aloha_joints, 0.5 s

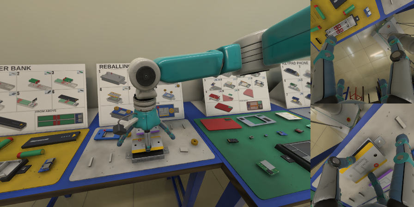R joints 61 39 -73 106 68 -85 97, 388 -133 54, -1 -1 -100, 95 -32 -1, 41, tips 0 -27 123, 86 0 117, 0 27 122, -86 0 117. L joints 76 71 -60 116 -81 95 -28, 404 273 270, 0 0 -100, 0 -100 0, 126, tips 0 73 123, 73 0 123, 0 -73 123, -73 0 123. Torso joints 492. Base. Camera 158 -42 313, 79 -41 -45, -46 -89 0
[1.331, 1.237, -1.052, 2.029, -1.420, 1.654, -0.481, 1.00, 0.000, 0.073, 0.123, 0.073, 0.000, 0.123, 0.000, -0.073, 0.123, -0.073, 0.000, 0.123, 1.057, 0.677, -1.276, 1.854, 1.191, -1.488, 1.687, 0.32, 0.000, -0.027, 0.123, 0.086, 0.000, 0.117, 0.000, 0.027, 0.122, -0.086, 0.000, 0.117, 0.492, 0.000, 0.000, 0.000]

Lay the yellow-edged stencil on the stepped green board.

[1.332, 1.236, -1.052, 2.030, -1.420, 1.654, -0.480, 1.00, 0.000, 0.073, 0.123, 0.073, 0.000, 0.123, 0.000, -0.073, 0.123, -0.073, 0.000, 0.123, 1.038, 0.670, -1.285, 1.834, 1.175, -1.467, 1.674, 0.20, 0.000, -0.025, 0.122, 0.086, 0.000, 0.117, 0.000, 0.024, 0.121, -0.086, 0.000, 0.117, 0.492, 0.000, 0.000, 0.000]
